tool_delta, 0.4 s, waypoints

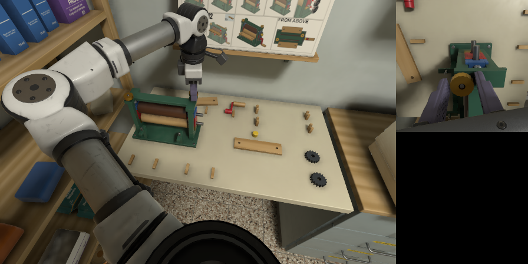R -15 411 518, 0 100 0, 3 0 -100, 37. Base. Head 10 50. Camera 605, 0 76 65, 100 0 0

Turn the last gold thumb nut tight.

R500500500499500399500 B500500500 E499500
